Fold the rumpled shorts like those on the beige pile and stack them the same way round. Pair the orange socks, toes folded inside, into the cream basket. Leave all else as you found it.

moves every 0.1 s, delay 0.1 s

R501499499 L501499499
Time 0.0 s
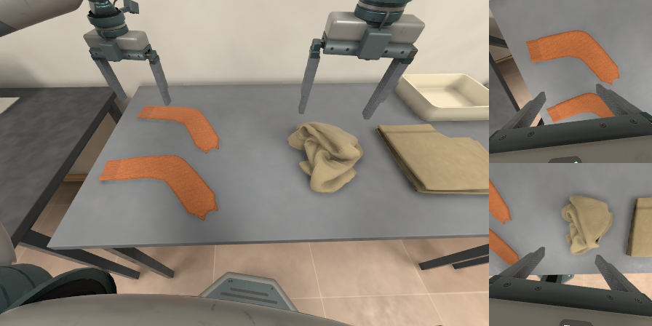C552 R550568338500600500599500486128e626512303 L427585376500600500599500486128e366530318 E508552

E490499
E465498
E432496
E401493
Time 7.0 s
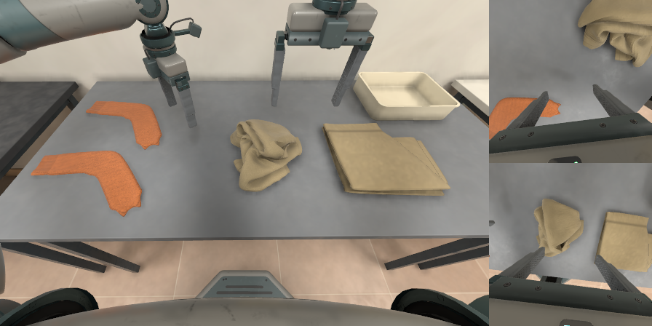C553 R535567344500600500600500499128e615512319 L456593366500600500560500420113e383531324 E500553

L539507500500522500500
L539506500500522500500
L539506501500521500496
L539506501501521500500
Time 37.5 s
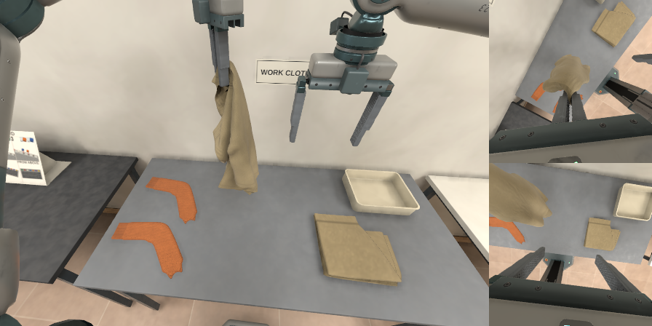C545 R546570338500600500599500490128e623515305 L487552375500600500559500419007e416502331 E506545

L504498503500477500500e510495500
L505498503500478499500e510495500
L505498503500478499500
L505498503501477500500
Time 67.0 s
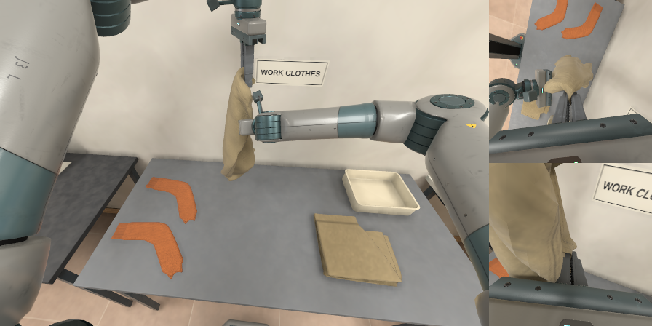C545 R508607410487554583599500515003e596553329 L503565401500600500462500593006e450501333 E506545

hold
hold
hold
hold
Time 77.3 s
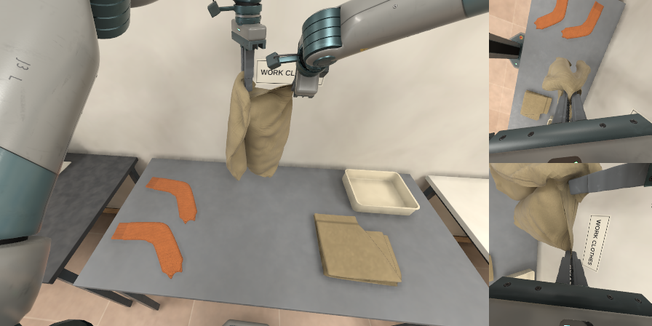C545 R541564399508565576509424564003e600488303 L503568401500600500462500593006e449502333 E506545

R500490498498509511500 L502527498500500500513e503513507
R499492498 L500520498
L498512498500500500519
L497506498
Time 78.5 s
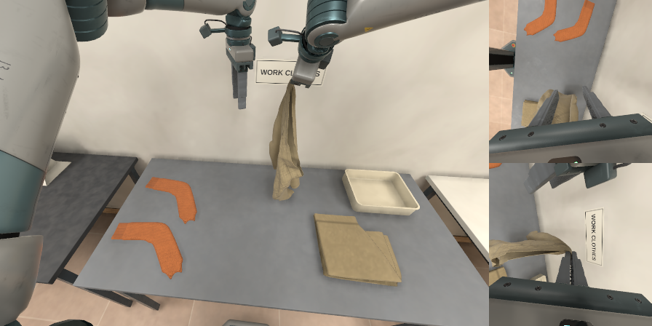C545 R540559399507568573530429564003e601487301 L495578401499600505476495597060e440503334 E506545

R497486497499505505500 L464491497506519501500
R498486498499505505500 L465491498505519501500
R498486498499505506500 L465491498505519501504
R498486498499505506500 L466491498505519501500
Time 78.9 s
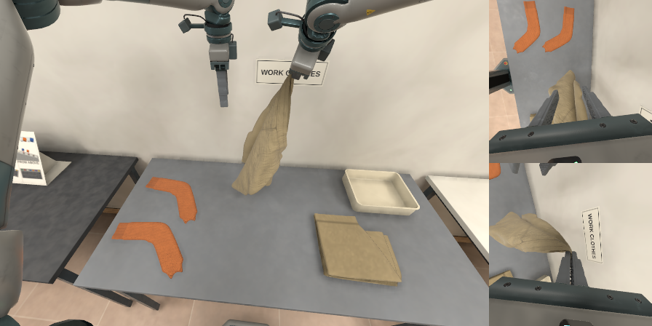C545 R540554399507570571537432563003e601486300 L483575401500599512499488599060e426498331 E506545

R497486497499505505500 L467493497506519502500
R497489497 L475498495507519503500e471498490
R497492497500502502500 L484505494509519504500e478498491
R497496498 L491510493510519504500
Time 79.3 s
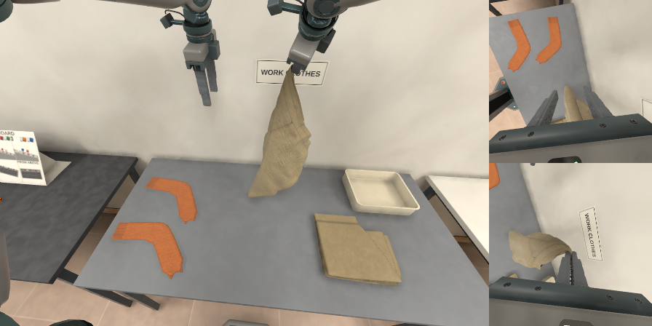C545 R539551398507571570544434562003e600485300 L473574400501598519522481596064e413497327 E506545

R498497498500501502500 L494511493510519505500e479507496
R498498499 L495511493510519505500e476513499
R497497498 L495512492510519505500
R497498498500501501500 L494512492510519504500
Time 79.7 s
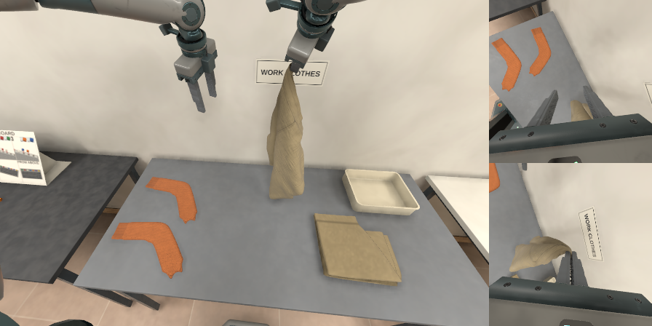C545 R538550399507571570546435561003e599485300 L470578398501595531545472585064e405498324 E506545

R496497498 L495511492510519504500
R497497498500501501500 L495511492510519504500
R498497498 L496511492510519505500
R498497498500501501500 L496511492510520505500
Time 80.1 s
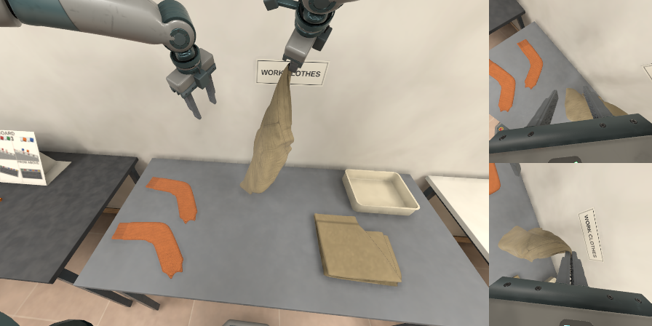C545 R537550398507571570547436561003e599484300 L468583396505591542564465568064e397501322 E506545

R498497498 L496511491510520505500
R498497498499501501500 L496511491510519504500e475522497
R497497498 L496511491510519504500
R497497498 L496512491510519504500
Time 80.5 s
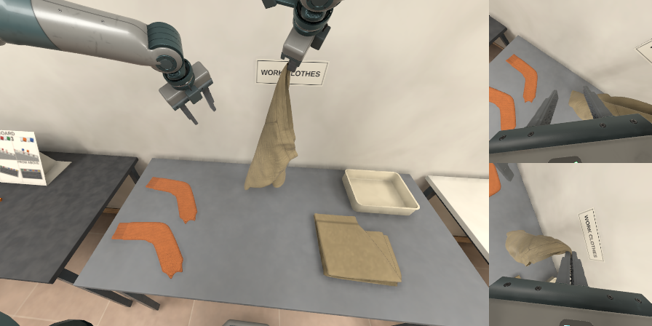C545 R536549398507572569548437561003e598484301 L467587394511585551580462547064e389504320 E506545

R497498498500501501500 L496511492510519505500
R498497497 L497511491510519505500
R498497497 L498511491510519505500
R498497498500500501500 L498511490510520504500e477525493
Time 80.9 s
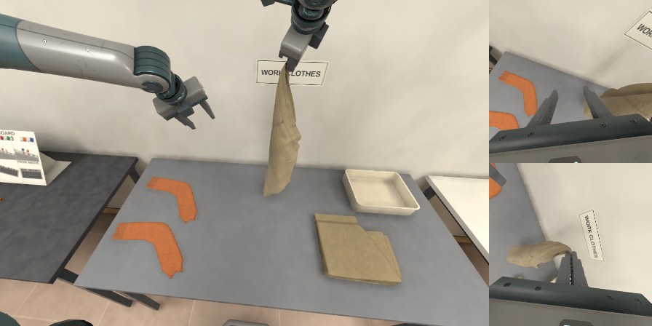C545 R535549398507572569549437561003e597484301 L465591392519580557590463522064e381511317 E506545

R498497498500501502500 L497511490510520504500e474530492
R497497498 L496511490510519504500
R497497498 L497511490511519504500
R498497498 L498511490511519505500
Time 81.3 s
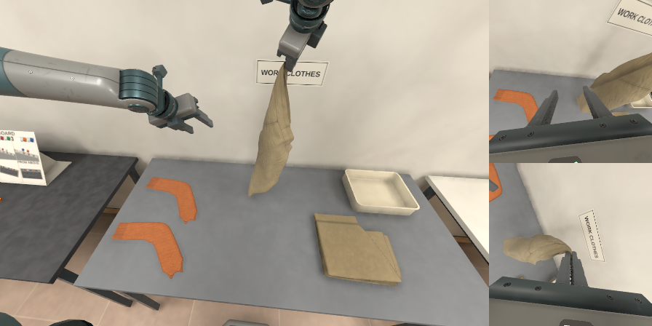C545 R534549398507573568550438561003e597484301 L464596389529574561594466496064e372520314 E506545

R499497498499501501500 L498511490511519505500
R499497498 L498511489510519505500e480521487
R499498498 L498511489510519504500e479527486
R498498498500501501500 L497511489510519504500
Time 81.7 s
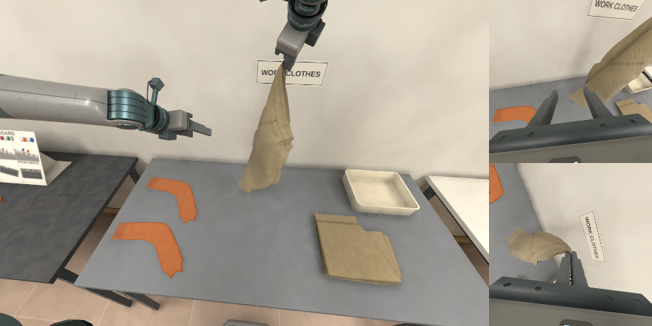C545 R533548398507573567551439561003e596484302 L463600386539568562592474471064e364527310 E506545

R498497498 L497511489510520504500
R498497497500501501500 L497511489510520505500e486517487
R498497497 L498511489510519505500e486518487
L498511489511519505500e488519488
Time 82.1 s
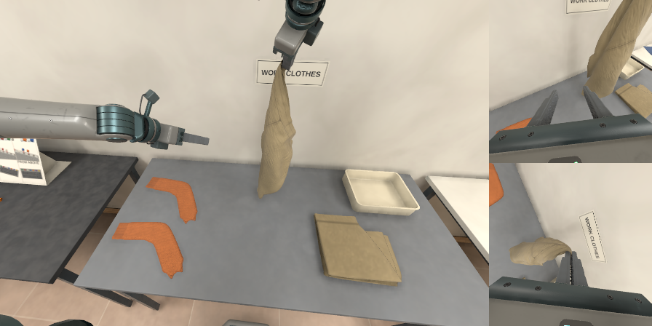C545 R532548398507574567552440561003e595484302 L462604383550563559583484447064e358534304 E506545

R498497498500501501500 L498511489511519504500e489516488
R498497498 L497511488510519504500e491512489
R498497498500501502500e495499502 L497511488510518504500e493507491
L499507491507513503500e497503496
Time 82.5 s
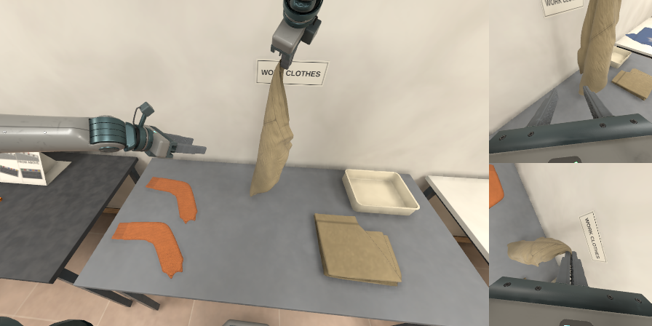C545 R531547398507574567553440560003e594483302 L461608379560559554570495428064e353540299 E506545

R501498498500500501500 L500503495e500501500
hold
R502498498
hold
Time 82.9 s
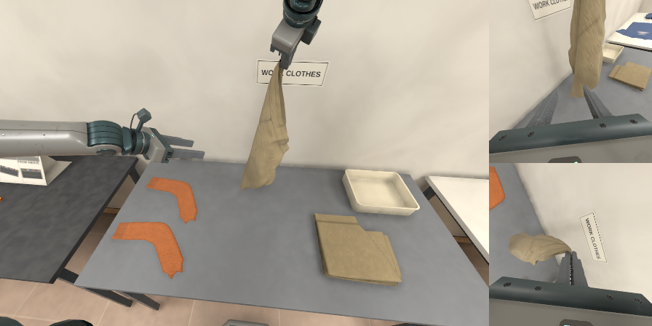C545 R530547398507574567553441560003e594483302 L460610378564557552563500422064e352541297 E506545

hold
hold
hold
R502498497 L503498498
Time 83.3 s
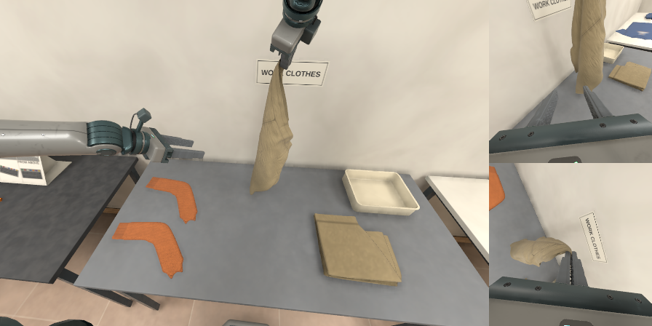C545 R530547398507574567553441561003e593483302 L460610378563557552563500422064e352541297 E506545

R503498497
hold
hold
L502499498
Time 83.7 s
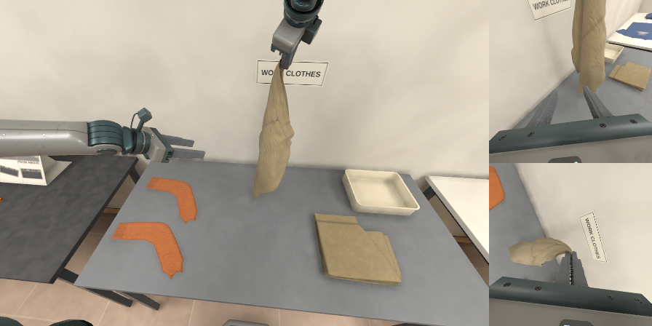C545 R531547398507574567553441560003e594483302 L460610378563557552563500423064e352541298 E506545

hold
hold
hold
hold
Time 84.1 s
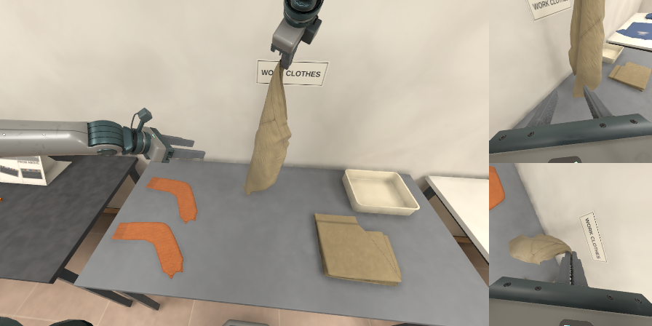C545 R531547398507574567553441560003e594483302 L461610378563557552563500422064e352542298 E506545

hold
hold
hold
hold
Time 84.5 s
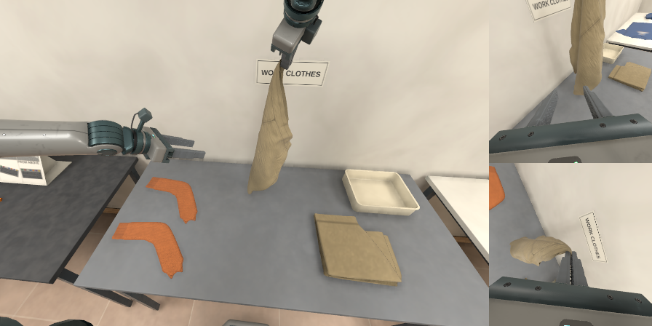C545 R531547398507574567553441560003e594483302 L461610378563557552563500422064e352542298 E506545

hold
hold
hold
hold
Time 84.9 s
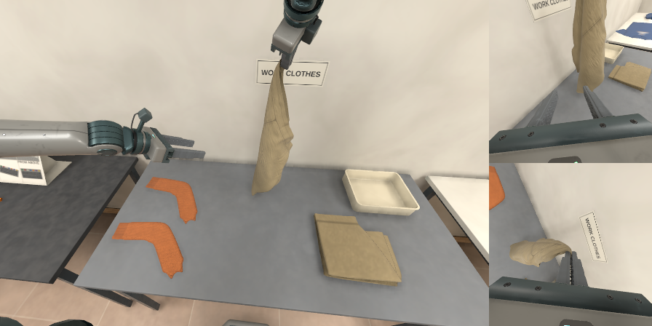C545 R531547398507574567553441560003e594483302 L461610378563557552563500422064e352542298 E506545

hold
hold
hold
hold
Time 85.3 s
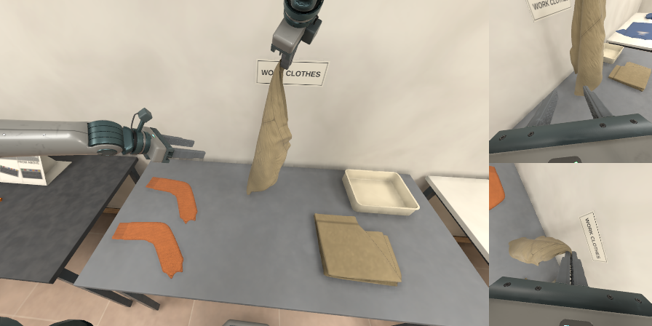C545 R531547398507574567553441560003e594483302 L461610378563557552563500422064e352542298 E506545

hold
hold
hold
hold
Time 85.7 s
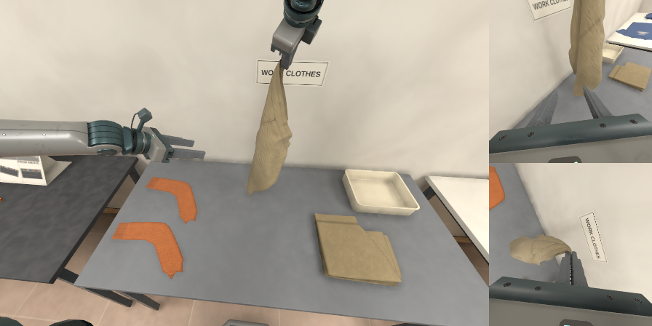C545 R531547398507574567553441560003e594483302 L461610378563557552563500422064e352542298 E506545

hold
hold
hold
hold
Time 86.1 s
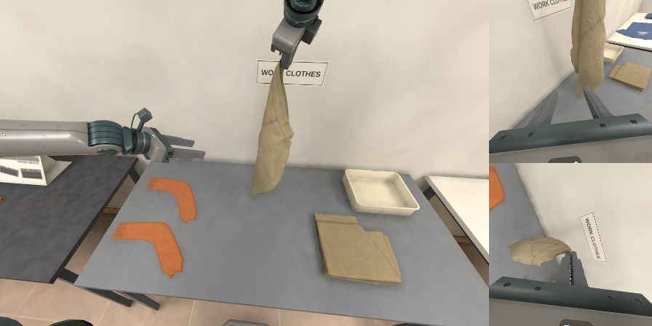C545 R531547398507574567553441560003e594483302 L461610378563557552563500422064e352542298 E506545

hold
hold
hold
hold
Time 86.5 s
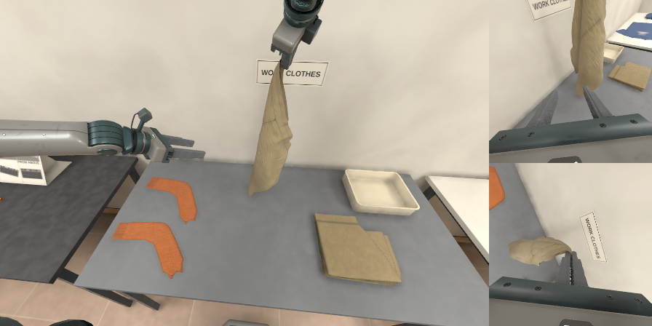C545 R531547398507574567553441560003e594483302 L461610378563557552563500422064e352542298 E506545

hold
hold
hold
hold
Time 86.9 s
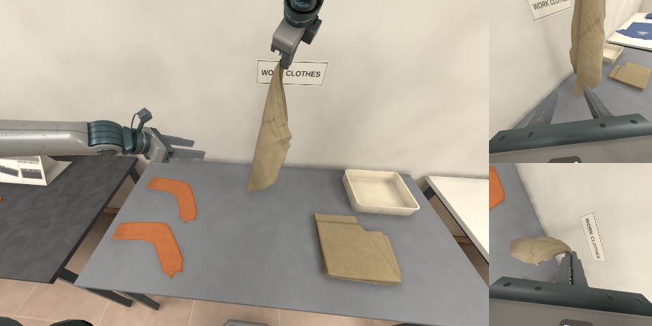C545 R531547398507574567553441560003e594483302 L461610378563557552563500422064e352542298 E506545

hold
hold
hold
hold
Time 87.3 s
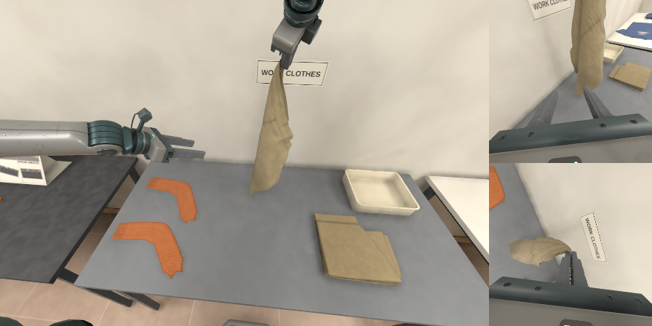C545 R531547398507574567553441560003e594483302 L461610378563557552563500422064e352542298 E506545

hold
hold
hold
hold
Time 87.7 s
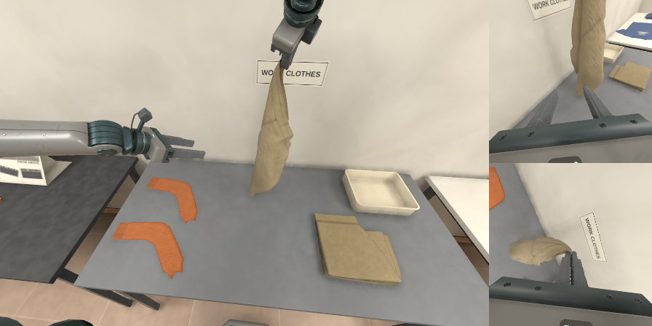C545 R531547398507574567553441560003e594483302 L461610378563557552563500422064e352542298 E506545

hold
hold
hold
hold
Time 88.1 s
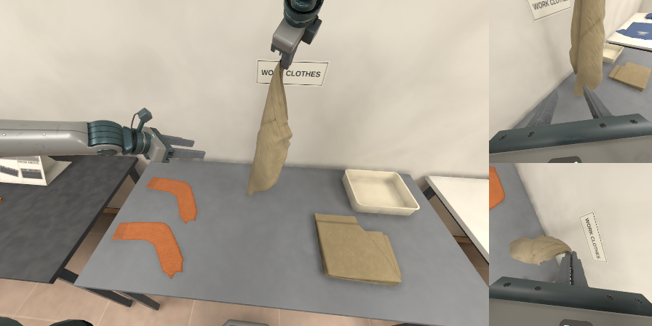C545 R531547398507574567553441560003e594483302 L461610378563557552563500422064e352542298 E506545

hold
hold
hold
hold
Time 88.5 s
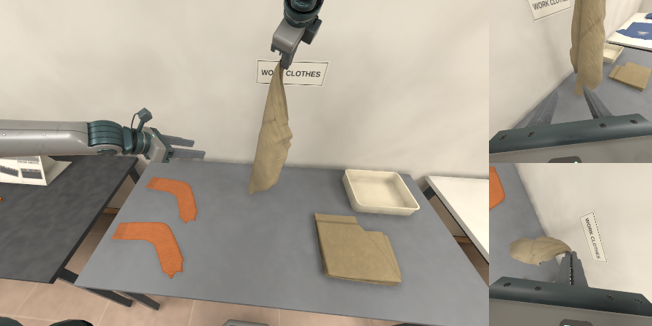C545 R531547398507574567553441560003e594483302 L461610378563557552563500422064e352542298 E506545

hold
hold
hold
hold
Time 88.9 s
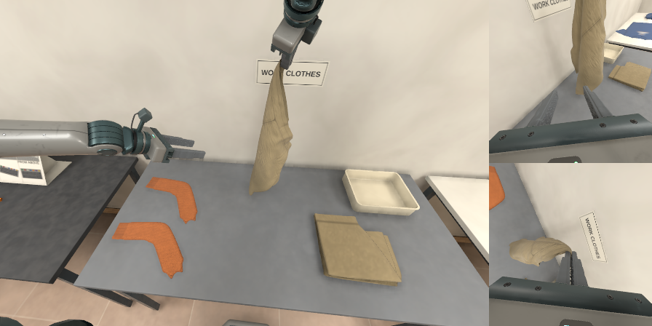C545 R531547398507574567553441560003e594483302 L461610378563557552563500422064e352542298 E506545

hold
hold
hold
hold
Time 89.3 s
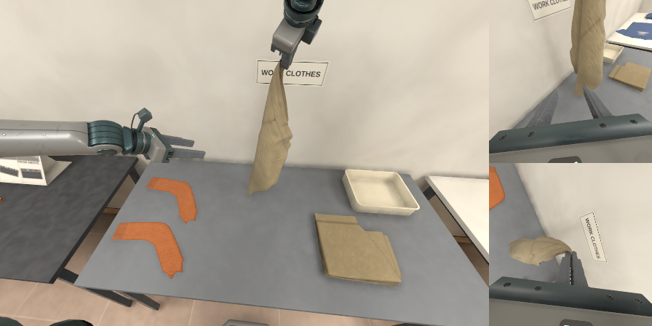C545 R531547398507574567553441560003e594483302 L461610378563557552563500422064e352542298 E506545

hold
hold
hold
hold
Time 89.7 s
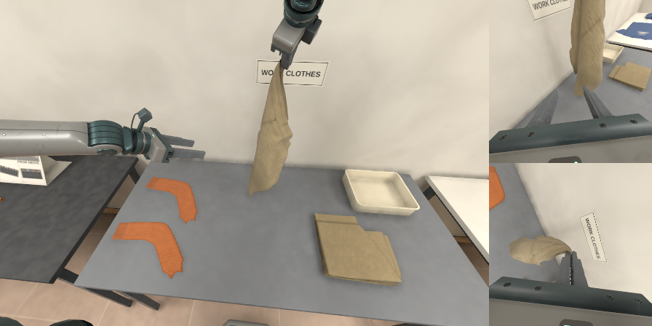C545 R531547398507574567553441560003e594483302 L461610378563557552563500422064e352542298 E506545

hold
hold
hold
hold
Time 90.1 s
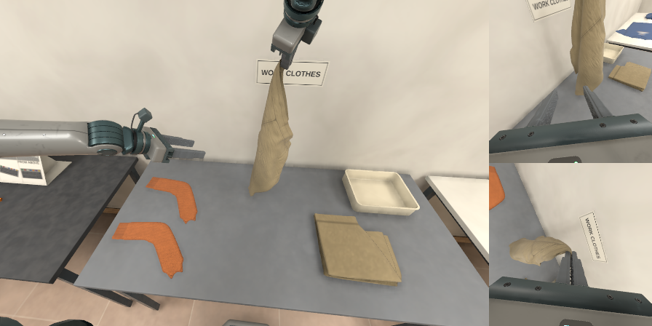C545 R531547398507574567553441560003e594483302 L461610378563557552563500422064e352542298 E506545

hold
hold
hold
hold
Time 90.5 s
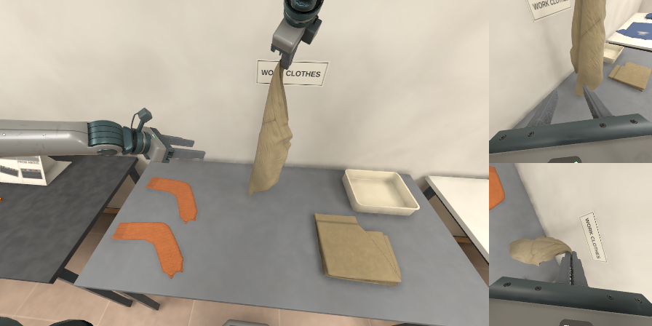C545 R531547398507574567553441560003e594483302 L461610378563557552563500422064e352542298 E506545

hold
hold
hold
hold
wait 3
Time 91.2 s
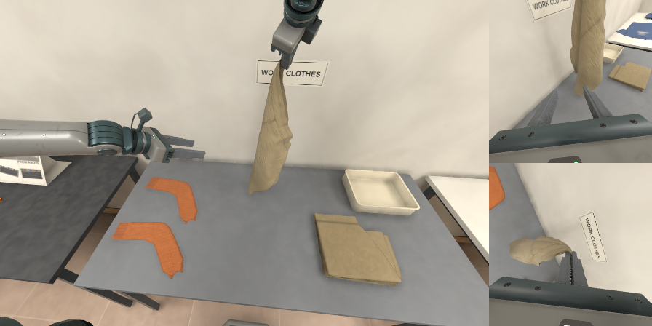C545 R531547398507574567553441560003e594483302 L461610378563557552563500422064e352542298 E506545

hold
hold
hold
hold
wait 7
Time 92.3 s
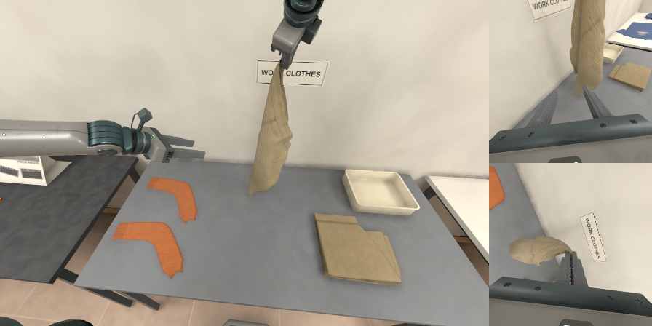C545 R531547398507574567553441560003e594483302 L461610378563557552563500422064e352542298 E506545

hold
hold
hold
hold
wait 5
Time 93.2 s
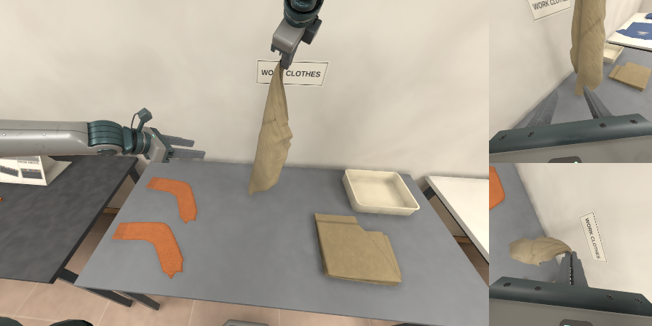C545 R531547398507574567553441560003e594483302 L461610378563557552563500422064e352542298 E506545

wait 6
R502498498499505503500 L503498498
R502498498499510507500 L505497497500499500500
R502498498498513509500 L507497496500498500500
R502498498498514509500 L507497496501497500500
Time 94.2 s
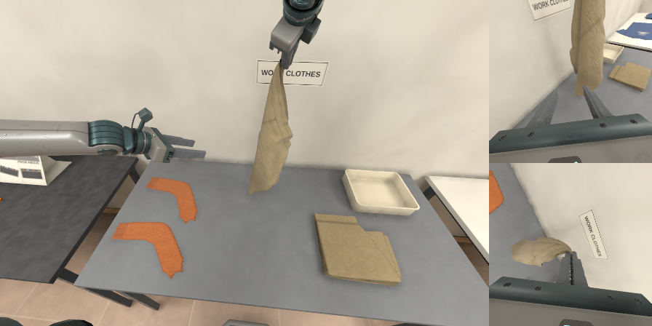C545 R531547398508575565560444557003e593483302 L461609378563557552564500423064e352542298 E506545

R502498498498514509500 L508496496501497500500
R503498498498514509500 L507496496
R502498498498514510500 L508496496500498500500
R503498498498515510500 L508496496500498500500
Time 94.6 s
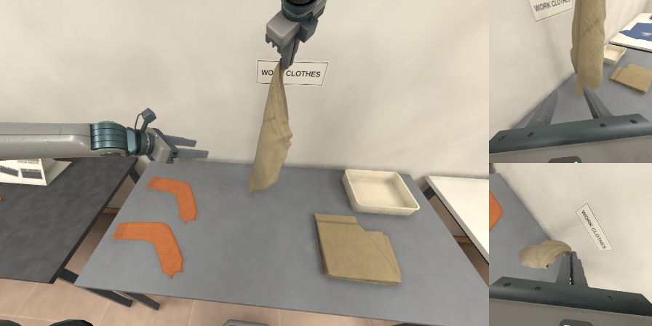C545 R531547398510578562574453547003e591483303 L464609377562557554566500425064e352545298 E506545

R502498497498515510500 L508496496501497499500
R502498497498514509500 L507496496
R502498497498514509500 L507497495501498500500
R502498498498514509500 L507496496500498500500
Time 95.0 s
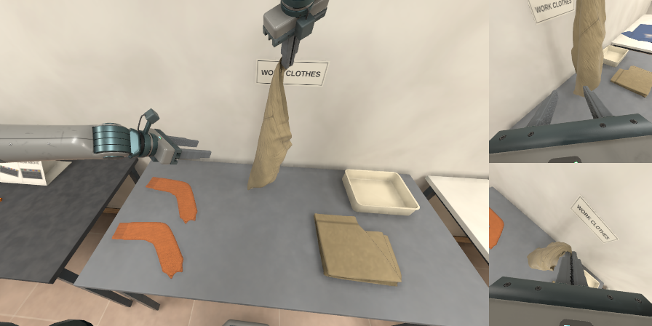C545 R532547398512581558586463534003e589483304 L466608376560556556568500427064e352546299 E506545

R502498498498514509500e492501503 L507496496500498500500
R502498498498514509500 L508496496500498500500
R502498498499514509500 L508496496501498500500
R501498497499515510500 L508496495501497499500
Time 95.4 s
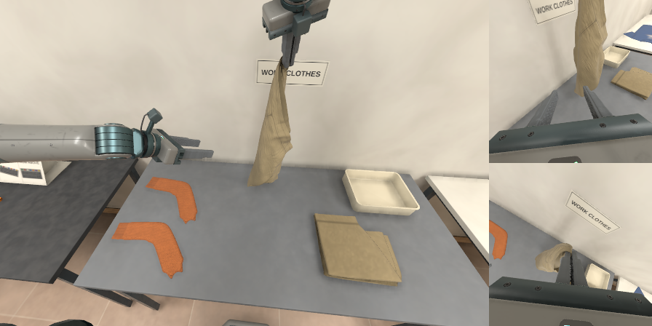C545 R532547398512584553594474520003e588483304 L468607375559556558570500428064e353547301 E506545

R502498497498515510500 L507497495
R502498498498514510500 L507497495500498500500
R502498498498514509500 L507497496500498500500
R502498498498514509500 L508496496500497500500
